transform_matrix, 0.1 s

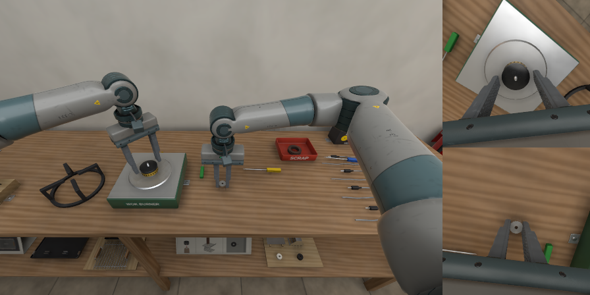R 539 -131 22, 0 0 -100, 28 96 0, 23. L 624 112 103, 0 0 -100, -50 87 1, 70. Base. Head -15 40. Camera 139 -22 546, 74 -19 -65, -25 -97 0
right matrix: -0.959 0.283 -0.001 0.539 0.283 0.959 0.000 -0.131 0.001 0.000 -1.000 0.022; gripper: 0.023
left matrix: -0.866 -0.500 -0.003 0.624 -0.500 0.866 0.004 0.112 0.001 0.005 -1.000 0.103; gripper: 0.070
base: 0.000 0.000 0.000
head: -0.255 0.702

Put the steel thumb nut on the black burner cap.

right matrix: -0.989 0.147 -0.002 0.544 0.147 0.989 0.001 -0.118 0.002 0.000 -1.000 0.074; gripper: 0.019
left matrix: -0.866 -0.501 0.000 0.631 -0.501 0.866 0.004 0.138 -0.002 0.003 -1.000 0.137
head: -0.254 0.701
